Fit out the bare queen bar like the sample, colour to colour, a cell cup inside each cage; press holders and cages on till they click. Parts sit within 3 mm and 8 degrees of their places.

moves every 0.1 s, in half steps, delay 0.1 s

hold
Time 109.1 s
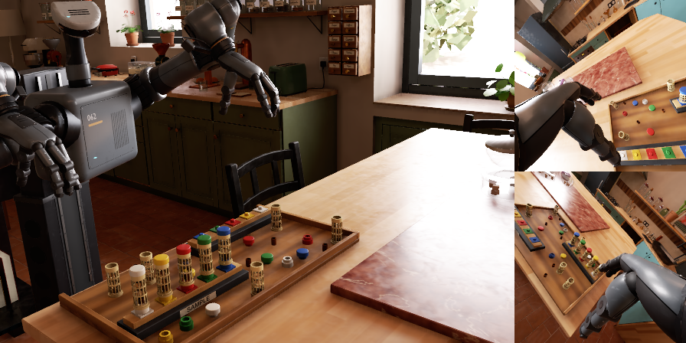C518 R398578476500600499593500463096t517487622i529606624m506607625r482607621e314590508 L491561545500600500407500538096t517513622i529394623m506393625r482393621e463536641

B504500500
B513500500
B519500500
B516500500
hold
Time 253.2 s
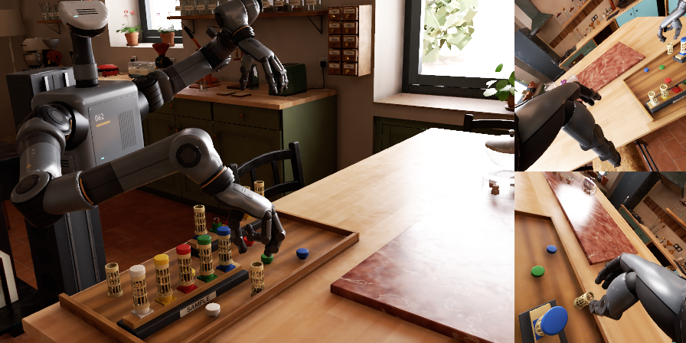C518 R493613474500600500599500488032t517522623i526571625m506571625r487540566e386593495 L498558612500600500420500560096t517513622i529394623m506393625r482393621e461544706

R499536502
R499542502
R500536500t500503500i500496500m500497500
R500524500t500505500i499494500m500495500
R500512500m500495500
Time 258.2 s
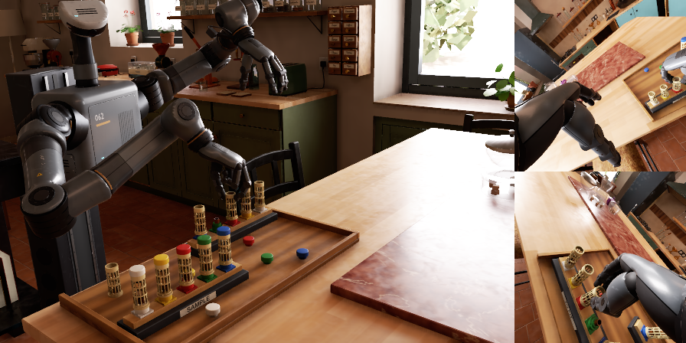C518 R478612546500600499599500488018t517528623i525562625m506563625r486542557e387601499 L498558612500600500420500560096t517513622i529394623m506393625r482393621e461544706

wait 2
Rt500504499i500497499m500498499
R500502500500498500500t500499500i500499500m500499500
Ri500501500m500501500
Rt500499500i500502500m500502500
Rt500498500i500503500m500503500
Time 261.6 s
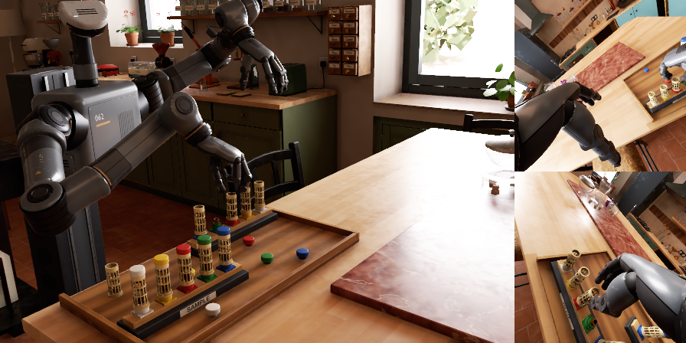C518 R478608546500600500599500488030t517527624i526575625m506572625r487540567e388599498 L498558611500600500420500560096t517513622i529394623m506393625r482393621e461544706

R500504500m500494499 L499500502
R500504500
R500506500
R500512500i500499500
R500516500t500502500i500498500m500497500 L500500500
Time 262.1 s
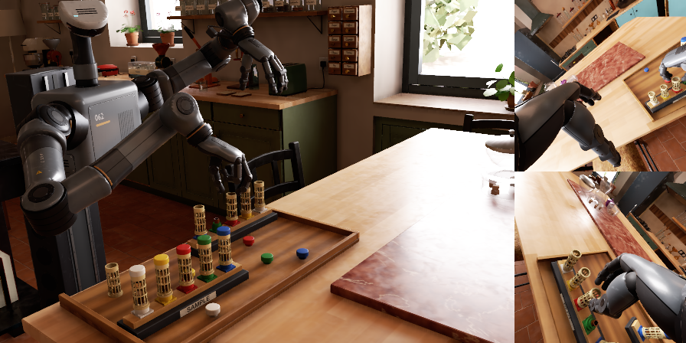C518 R478609546500600500599500488027t517525624i526569625m506568625r487540567e388599498 L498558612500600500420500560096t517513622i529394623m506393625r482393621e461544706

R498516499t500504500i500496500m500495500 L499500497
R498512499t500504500i500495500m500495500
R500508500t500504500i500495500m500495500
R500506500t500499500i500498500m500501500
Rt500502499i500500499m500499499r500500499
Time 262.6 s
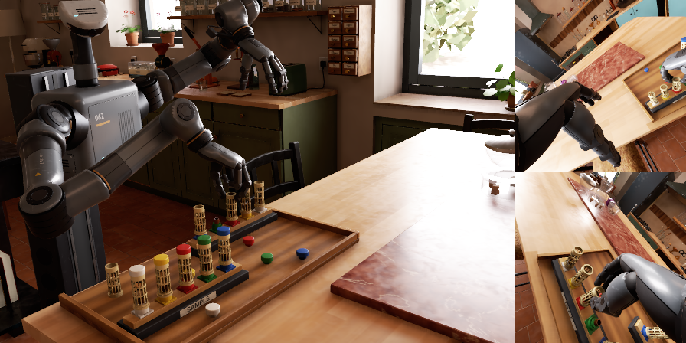C518 R478612546501600500599500488020t517528624i525564625m506564625r487540567e387600498 L498558612500600500420500560096t517513622i529394623m506393625r482393621e461544706

R498500499t500503499r500500497
R500494500 L500500500
R500490500i500499500
Rr500500499
hold
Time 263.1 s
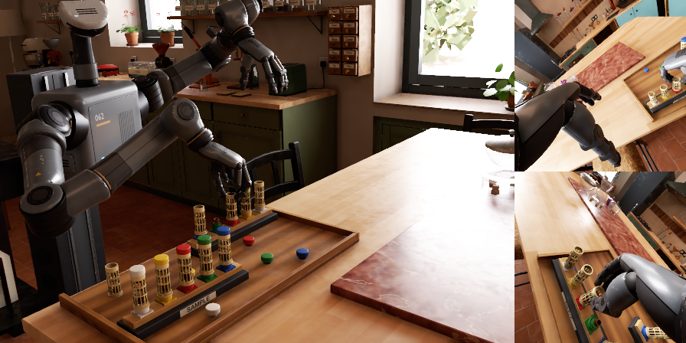C518 R478611546500600500599500488020t517528623i525565624m506564624r487540564e387600498 L498558612500600500420500560096t517513622i529394623m506393625r482393621e461544706

Rr500500499
hold
Rt500502500m500499500
Rt500501500i500499500
R499498502500498500500t500499500i500501500m500501500r500500501
Rt500499500i500502500m500502500
R500498500t500498500i500503500m500502500
Rt500497500i500503500m500503500
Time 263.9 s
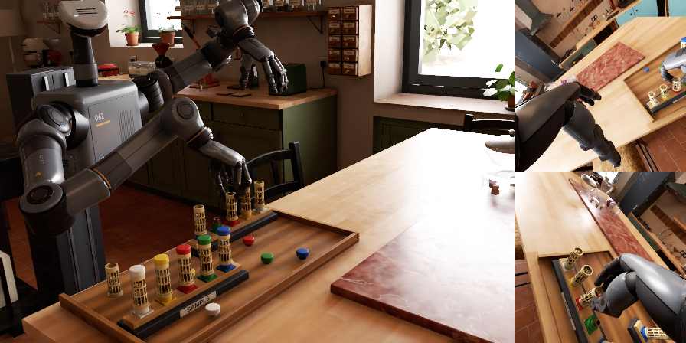C518 R478611546500600500599500489022t517527624i525566624m506566625r487540564e387600498 L498558612500600500420500560096t517513622i529394623m506393625r482393621e461544706

R499496497t500496500i500504500m500505500r500500501
R490478489r500500502
R478460476500502500500t500498500i500503500m500503500
R459458452
R440468430t500499500r500500501
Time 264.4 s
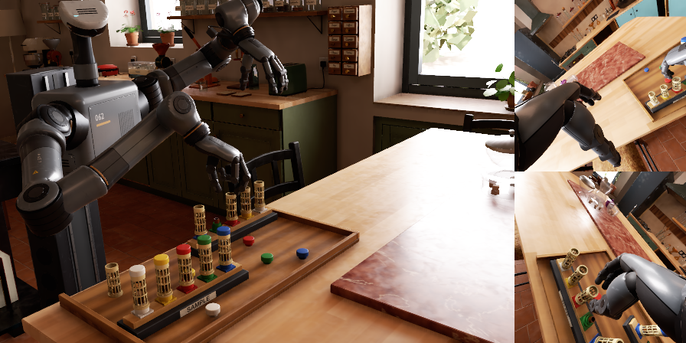C518 R475605542501600500599500488031t517523624i526571624m506571625r487540566e382597496 L499558612500600500420500560096t517513622i529394623m506393625r482393621e461544706

R430480418
R429492417
R429500417
R430506418
R430510418
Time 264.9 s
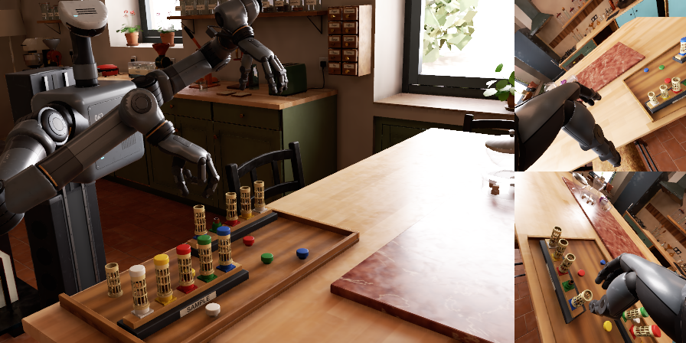C518 R456602520501600500599499488032t517522624i526572624m506571625r487540567e354597494 L498558611500600500420500560096t517513622i529394623m506393625r482393621e461544706

R431512416e425540531
R431516416
R431520416
R430522418
R431524421
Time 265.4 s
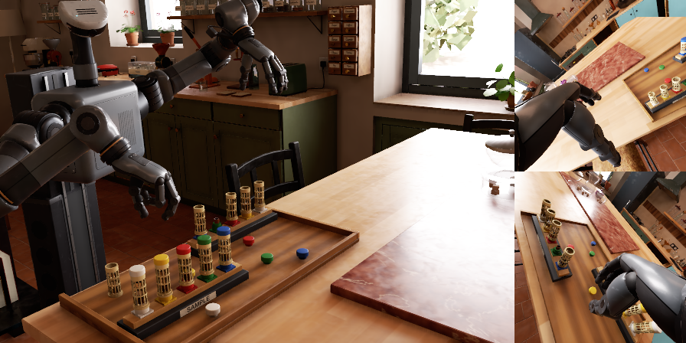C518 R437605498501600500599499488032t517522624i526572624m506571625r487540567e336607504 L498558612500600500420500560096t517513622i529394623m506393625r482393621e461544706

R436526425
R444526431
R458526449
R472524467
R485514484
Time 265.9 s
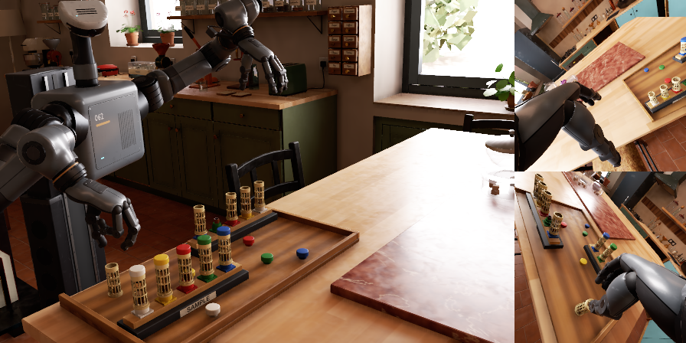C518 R423611482500600500599500488032t517522624i526572624m506571625r487540567e329612511 L498558612500600500420500560096t517513622i529394623m506393625r482393621e461544706

R495504496500502500500
hold
R502498501
R502502501
R502518501
